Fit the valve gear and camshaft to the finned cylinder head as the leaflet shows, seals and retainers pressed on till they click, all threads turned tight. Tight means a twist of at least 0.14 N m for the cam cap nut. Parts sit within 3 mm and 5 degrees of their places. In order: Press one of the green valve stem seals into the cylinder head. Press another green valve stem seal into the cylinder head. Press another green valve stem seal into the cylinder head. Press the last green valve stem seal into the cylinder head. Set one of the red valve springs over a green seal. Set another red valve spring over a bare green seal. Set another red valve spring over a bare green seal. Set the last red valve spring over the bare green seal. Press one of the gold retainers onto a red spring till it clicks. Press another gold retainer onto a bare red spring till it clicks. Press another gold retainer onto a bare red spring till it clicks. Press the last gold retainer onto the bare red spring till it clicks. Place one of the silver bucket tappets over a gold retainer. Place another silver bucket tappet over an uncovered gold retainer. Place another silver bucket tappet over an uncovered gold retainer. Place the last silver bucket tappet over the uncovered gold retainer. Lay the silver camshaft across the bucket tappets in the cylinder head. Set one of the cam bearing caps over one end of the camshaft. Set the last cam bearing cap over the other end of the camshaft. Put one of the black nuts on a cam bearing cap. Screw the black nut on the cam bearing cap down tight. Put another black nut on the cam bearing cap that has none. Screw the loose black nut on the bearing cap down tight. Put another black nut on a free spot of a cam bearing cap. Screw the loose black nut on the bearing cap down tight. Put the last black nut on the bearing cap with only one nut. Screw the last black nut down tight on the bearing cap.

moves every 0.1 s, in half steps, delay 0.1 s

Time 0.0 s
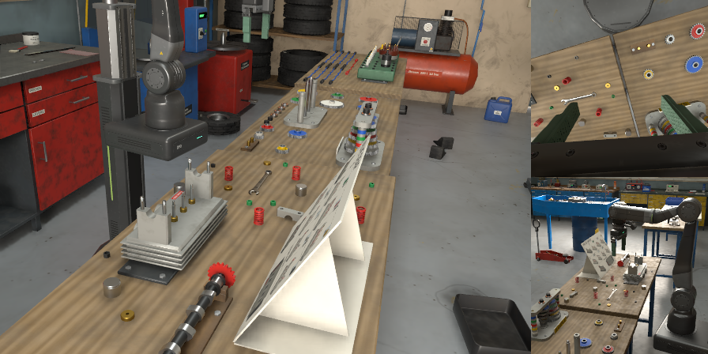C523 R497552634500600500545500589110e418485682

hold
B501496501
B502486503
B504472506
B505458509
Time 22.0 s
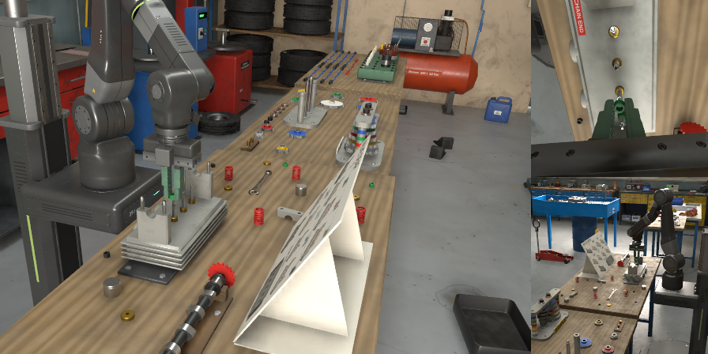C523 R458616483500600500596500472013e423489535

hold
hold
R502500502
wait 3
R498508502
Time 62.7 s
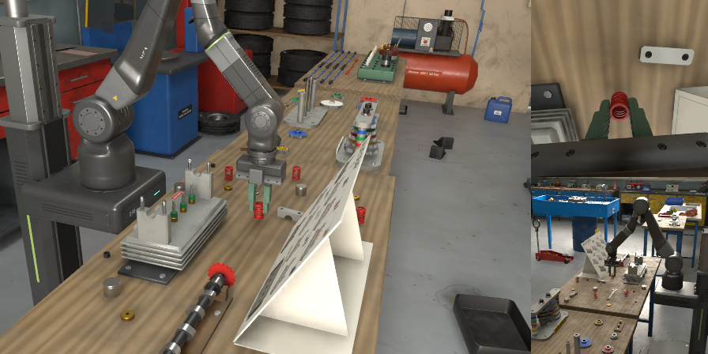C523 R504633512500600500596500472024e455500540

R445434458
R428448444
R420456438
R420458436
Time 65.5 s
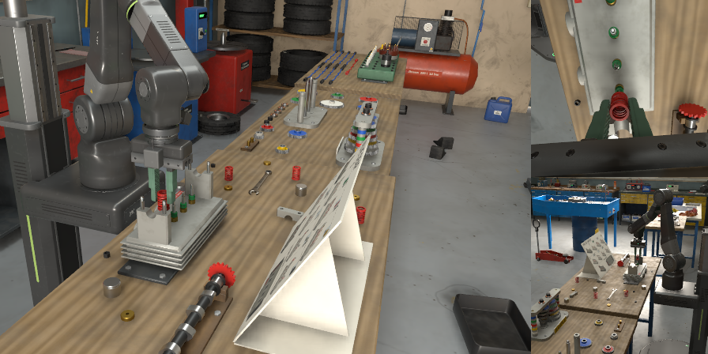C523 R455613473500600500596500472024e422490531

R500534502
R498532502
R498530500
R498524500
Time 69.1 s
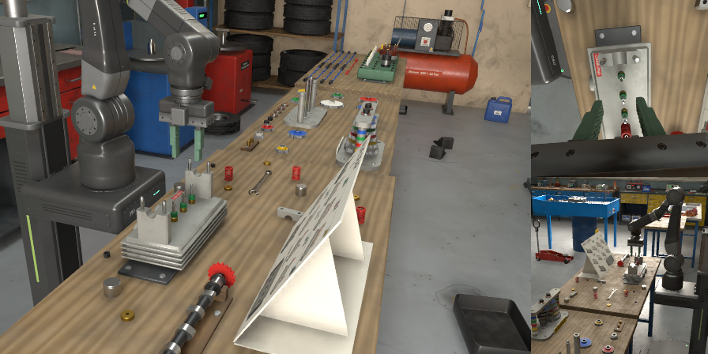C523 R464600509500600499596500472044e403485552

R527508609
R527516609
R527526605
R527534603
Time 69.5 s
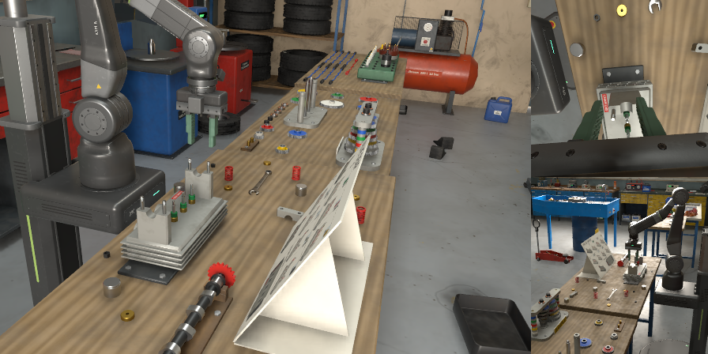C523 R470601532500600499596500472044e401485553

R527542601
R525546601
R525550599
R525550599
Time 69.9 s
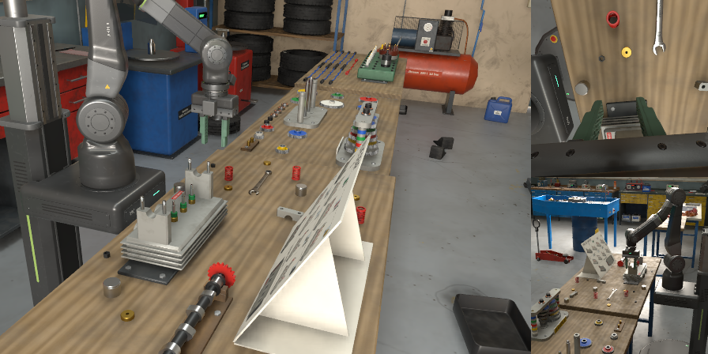C523 R474609550500600499596500472044e409485554

R525550599
R525550595
R522552583
R516554568
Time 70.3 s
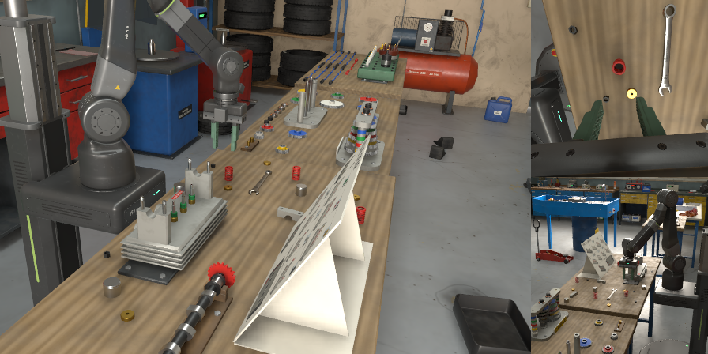C523 R480619571500600499596500472044e423488563

R509550538
R504542514
R500526500
hold
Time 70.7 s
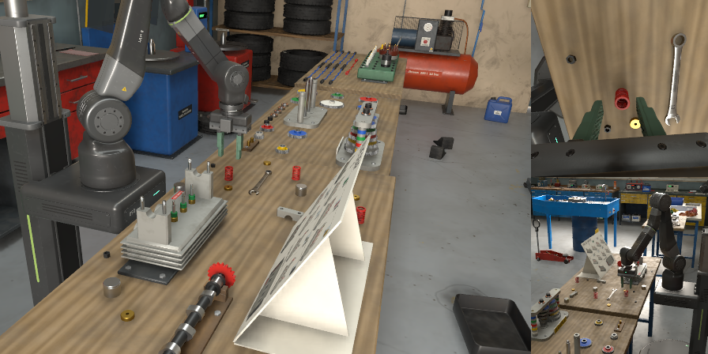C523 R482629580500600499596500472044e434492572

hold
hold
hold
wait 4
R500510488
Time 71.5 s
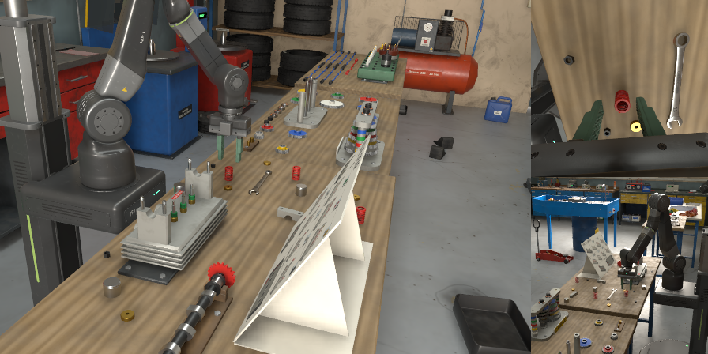C523 R482631580500600500596500472044e435492572

R499520478
R499528482
R498532490
R498532496
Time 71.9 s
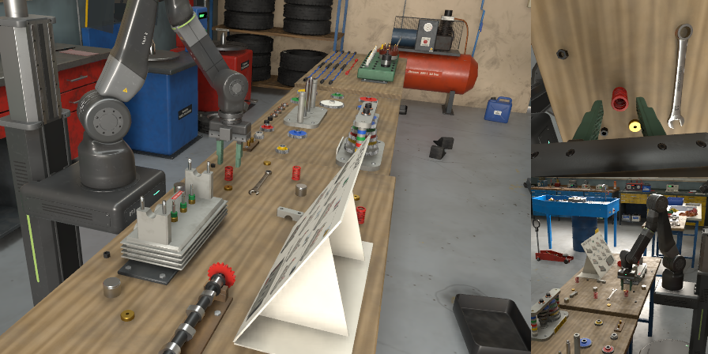C523 R482635577500600500596500472044e441495574

R500528498502500498500
R498516500
hold
R498500498
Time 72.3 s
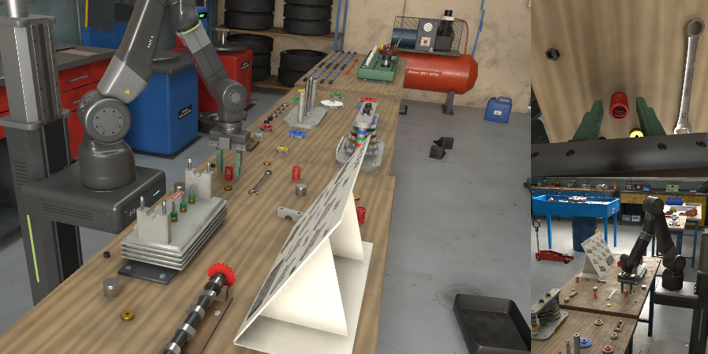C523 R482640577500600501596500472044e444497575

R500500498500500500460
R500500498500500500460
R498498500500500500460
R498498500500500500469
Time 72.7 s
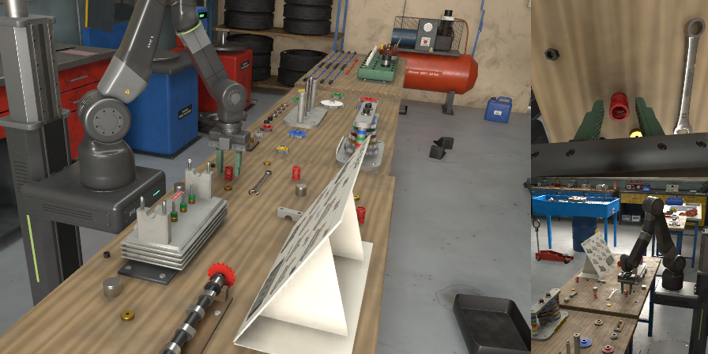C523 R482640577500600501596500472031e445497576

hold
hold
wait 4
R500480498
R498458496
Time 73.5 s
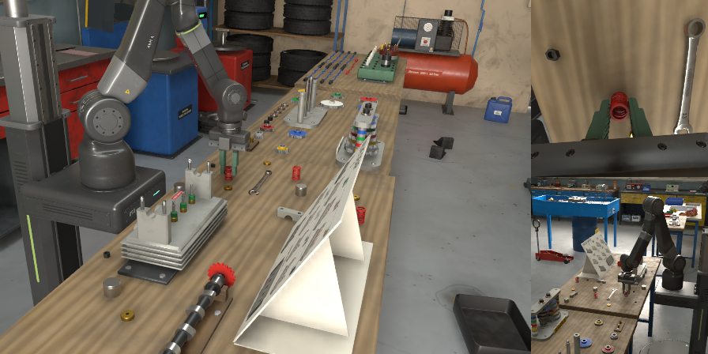C523 R482640577500600500596500472023e445497576

R493436480
R489424460
R484424436
R480432421
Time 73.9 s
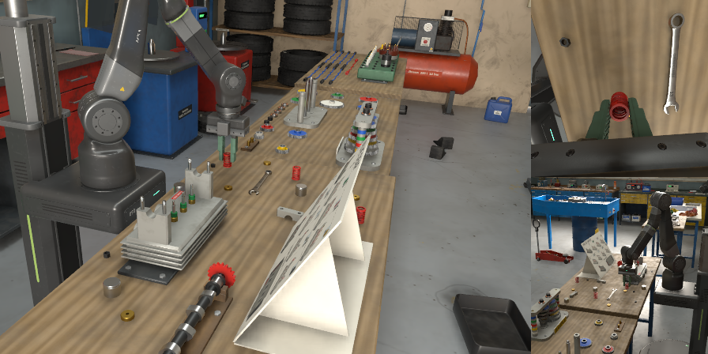C523 R480624569501600501596500472023e428489564

R477438411
R477440409
R475440409
R477440411
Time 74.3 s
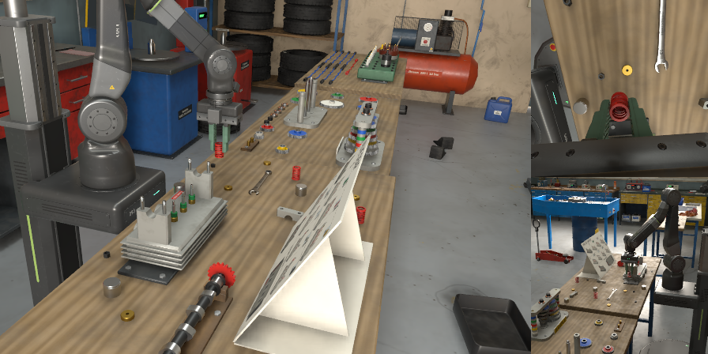C523 R476613553501600501596500472023e415486556

R477442409
R477448405
R477456401
R475464399
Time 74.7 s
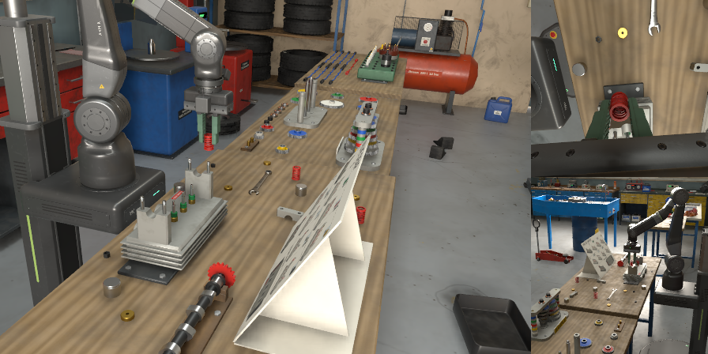C523 R471601534501600501596500472023e401485553

R475476397
R475488393
R475504393
R475518393
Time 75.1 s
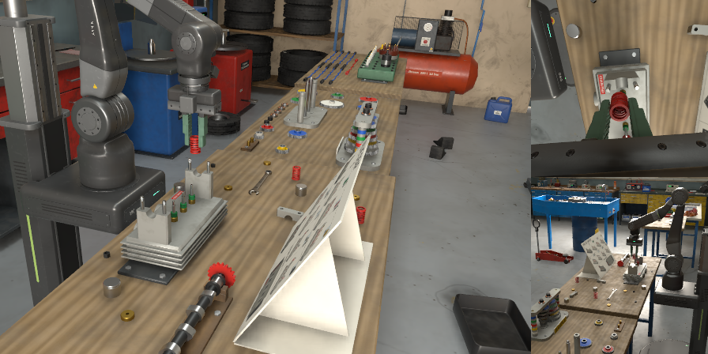C523 R464597509501600501596500472023e403485552

R475528395
R477534399
R479540413
R484544430
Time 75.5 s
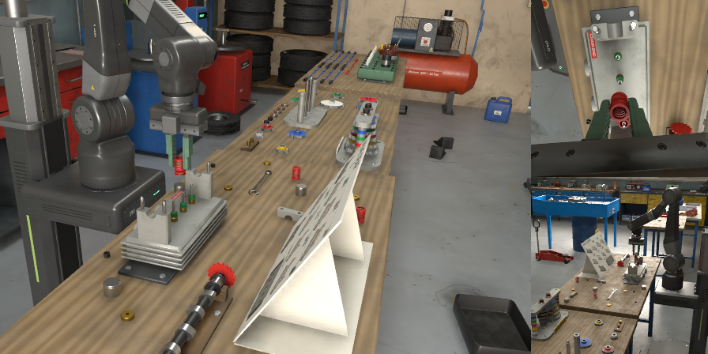C523 R459604488501600501596500472023e414486543

R491546460
R498542486
R500524500
R500508502
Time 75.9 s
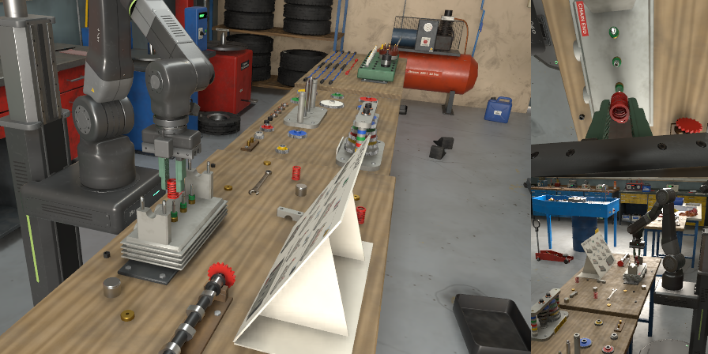C523 R458611483500600501596500472023e419488537

hold
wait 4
R500498504
hold
hold
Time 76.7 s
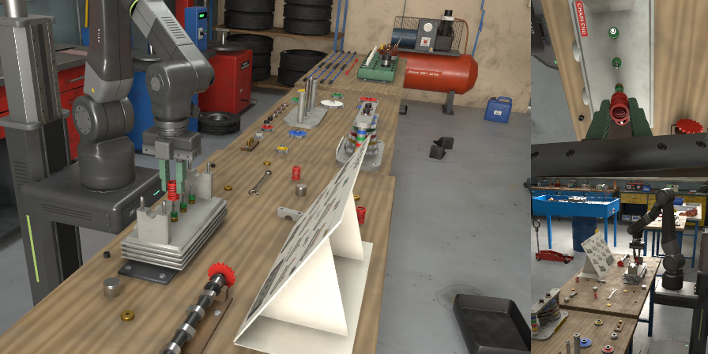C523 R458612484500600501596500472023e420488537

R500500500
hold
R500506500
R500518502
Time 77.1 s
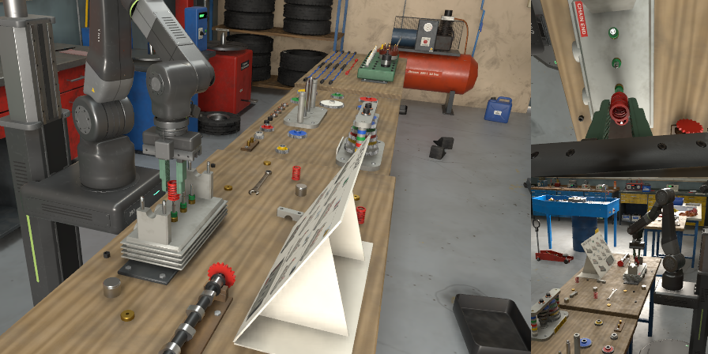C523 R458612483500600501596500472023e421488537

R498528502
R498532502
R500532500
R500532500
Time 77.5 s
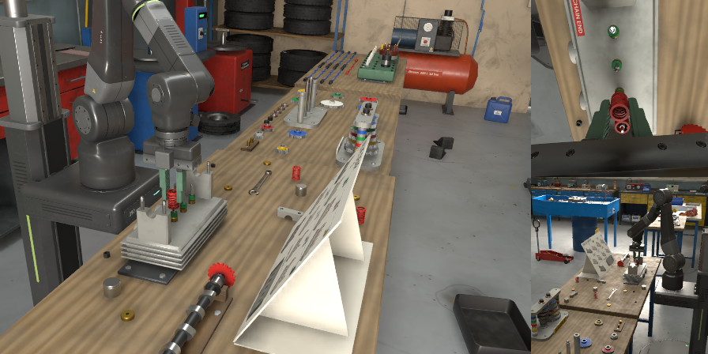C523 R458618484500600501596500472023e424489534

R500528502
R498520502
R498516502
R500514500
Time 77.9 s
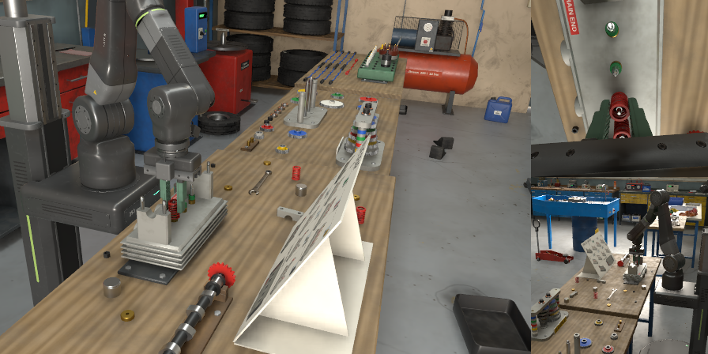C523 R458623484500600501596500472023e428491530

R500510500
R500504502
hold
hold
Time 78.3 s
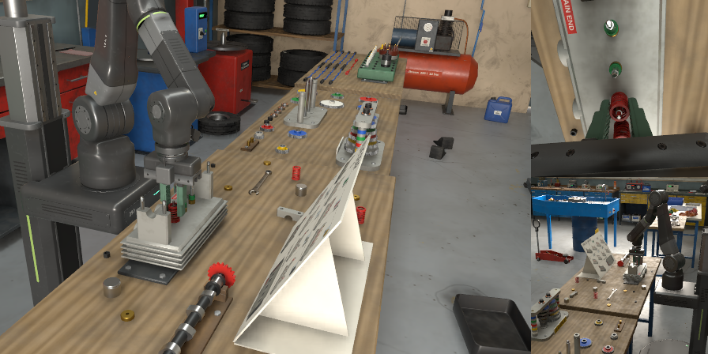C523 R458625483500600501596500472023e429492529

hold
R498500500500500500512
hold
R500500502
R500500502
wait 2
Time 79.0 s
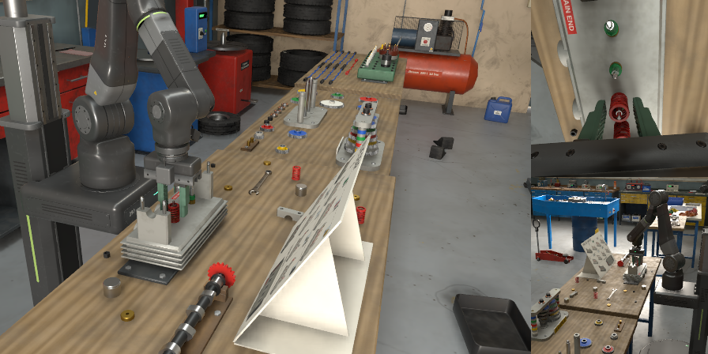C523 R458625484500600501596500472035e429492529

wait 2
R500480502
R500454502
R504426504
R514412506500500500509
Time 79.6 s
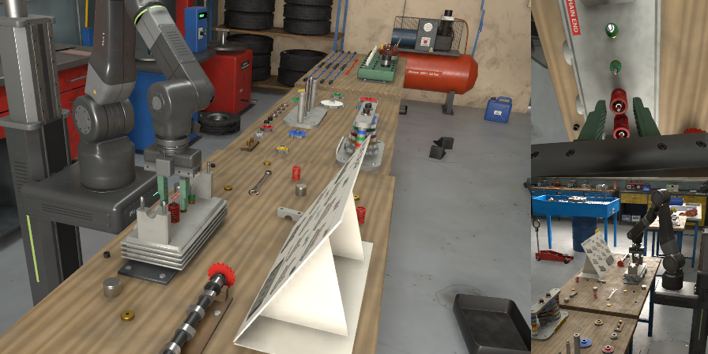C523 R458619484500600501596500472035e426490532

R547426517
R581454528
R603484535
R607504537
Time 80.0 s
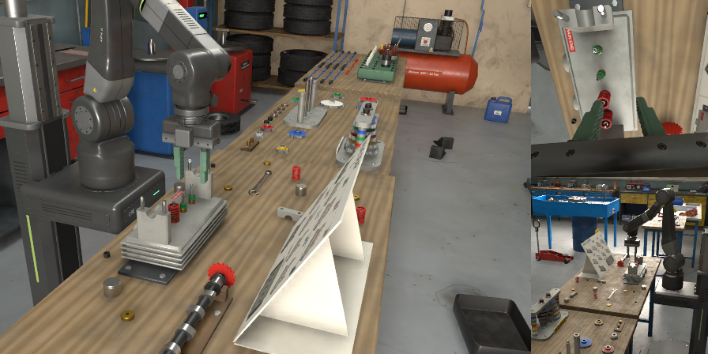C523 R471606487500600500596500472044e421488539

R607512539
R607514539
R607514537
R607514537
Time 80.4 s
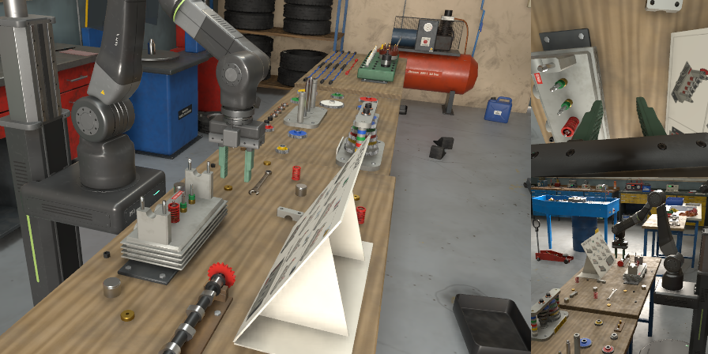C523 R496608496500600500596500472044e437492538

R607514537
R607512537
R607514537
R605514537
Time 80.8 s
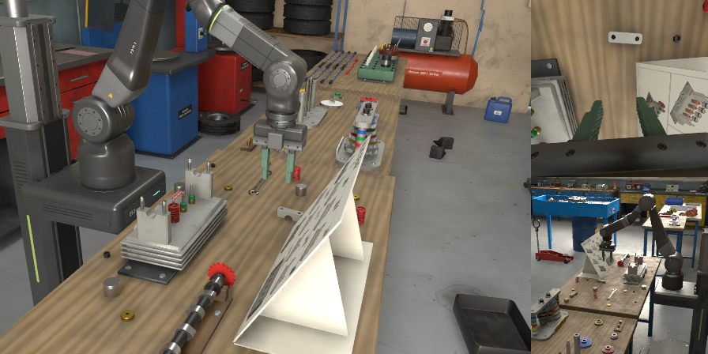C523 R520611504500600500596500472044e453499539

R605516537
R605518537
R603522537
R603524535
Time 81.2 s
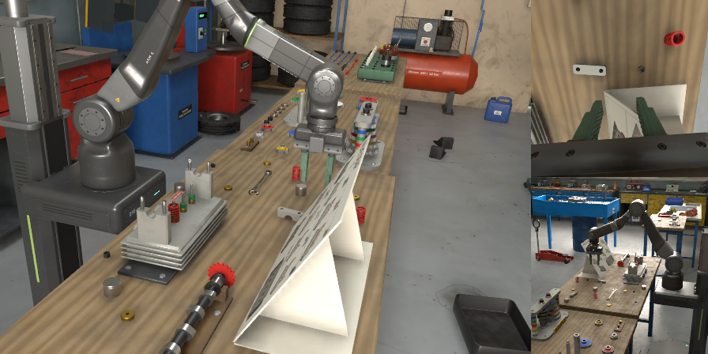C523 R540615511500600500596500472044e465506540

R601528535
R599534535
R589538531
R573542524
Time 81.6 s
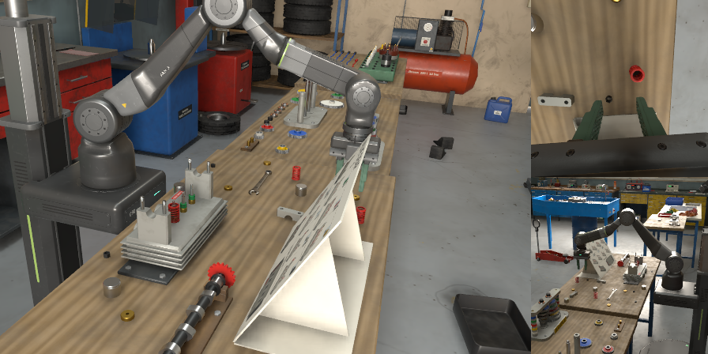C523 R564623519500600500596500472044e484524544

R542542515
R516540506
R500522500
hold
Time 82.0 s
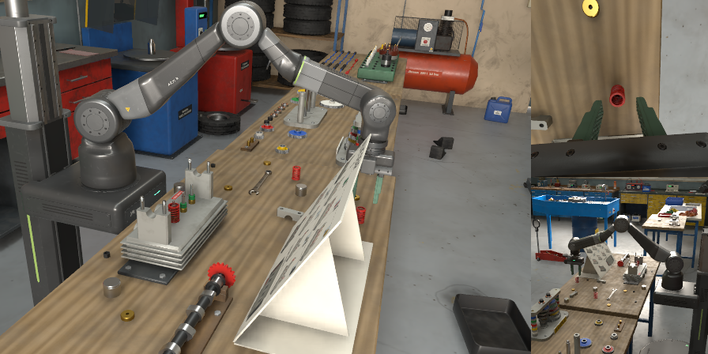C523 R570631521500600500596500472044e489531545

R498498498
hold
R498502498
R494510500
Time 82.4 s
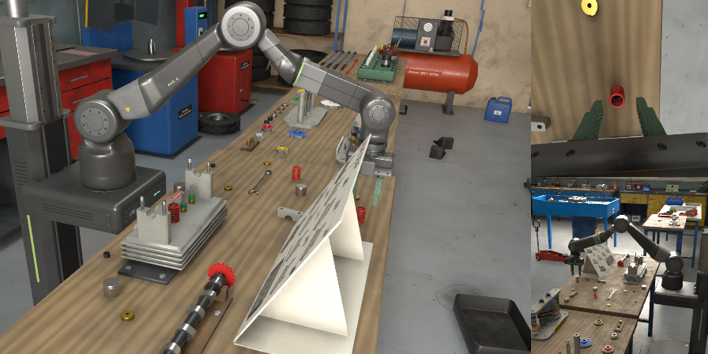C523 R570631521500600501596500472044e490531544

R492520500
R494528498
R496532498
R498530500
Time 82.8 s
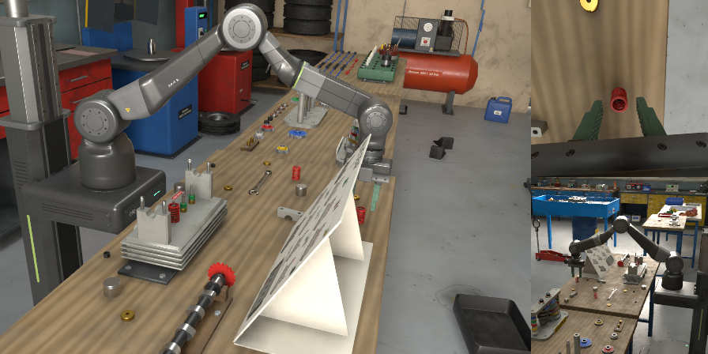C523 R569637520500600501596500472044e491533544

R498524500
R498512500
R498504500
hold
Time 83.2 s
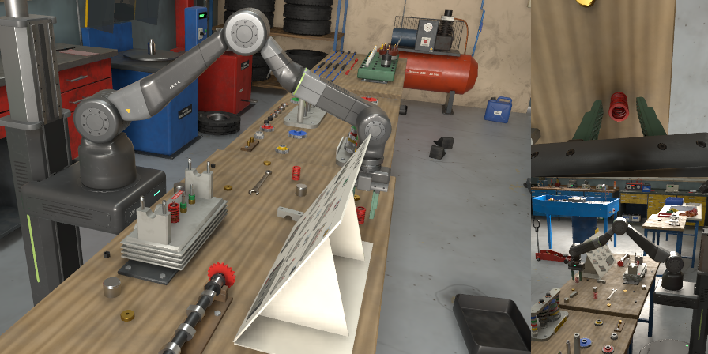C523 R569640520500600501596500472044e492535544

R498498500498500500460
R498498500498500500460
R498498500500500500460
hold
R498498500500500500476
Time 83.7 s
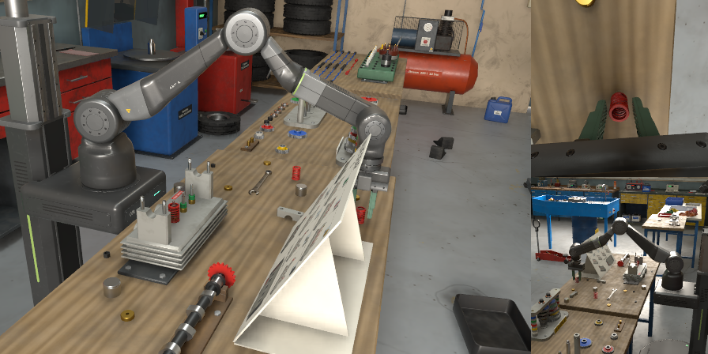C523 R569640521500600500596500472025e492535544

R498498500
hold
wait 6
R496498498
hold
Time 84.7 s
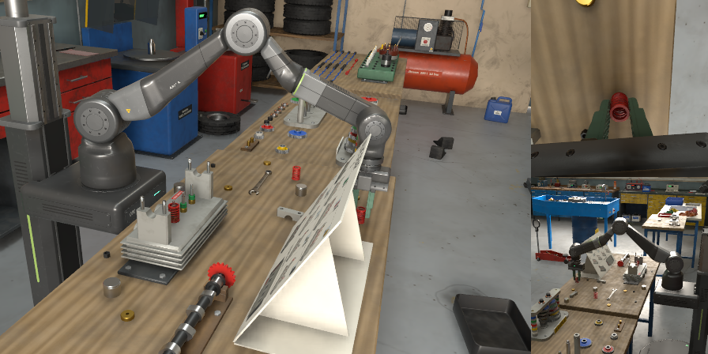C523 R569640521500600500596500472024e492535544

hold
hold
R498478500
R494458500
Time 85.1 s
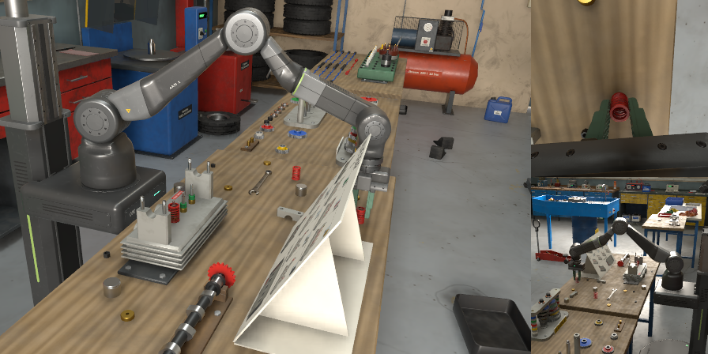C523 R568640520500600500596500472024e491534544

R472440495
R444438488
R417448478
R399466475
